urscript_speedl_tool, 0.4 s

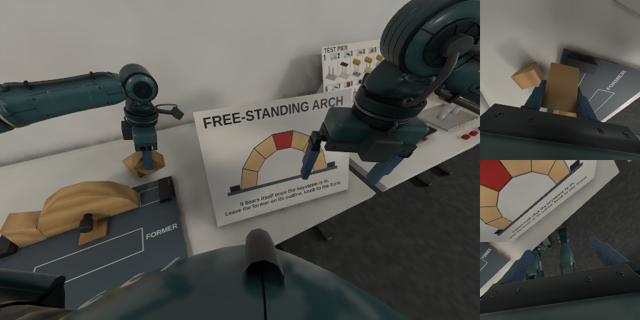R 181 245 201, 0 100 0, 100 0 -9, 110. L -261 348 342, -25 96 -10, 42 2 -91, 49. Base. Camera 453, 0 72 70, 100 0 0

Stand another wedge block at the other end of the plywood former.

speedl(in_tool([0.000, 0.000, 0.000, 0.00, 0.00, 0.00]), a=5) # right
rq_move(0) # right
speedl(in_tool([-0.042, 0.109, 0.068, 0.03, -0.59, 0.03]), a=5) # left
rq_move(163) # left
set_base([0.000, 0.000, 0.000])
